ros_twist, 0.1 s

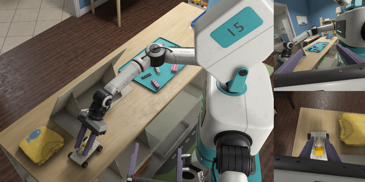R 608 135 60, 30 47 -83, 85 -53 1, 40. L 281 225 303, 5 -100 -7, -100 -5 0, 128. Base. Camera 257 709 1099, 13 -67 -73, -98 -20 0

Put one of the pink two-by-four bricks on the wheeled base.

right_twist: {linear: {x: -0.008, y: -0.021, z: 0.110}, angular: {x: 0.00, y: 0.00, z: 0.00}}
right_gripper: {position: 0.040}
left_twist: {linear: {x: 0.000, y: 0.000, z: 0.000}, angular: {x: 0.00, y: 0.00, z: 0.00}}
left_gripper: {position: 0.128}
cmd_vel: {linear: {x: 0.000, y: 0.000}, angular: {z: 0.00}}
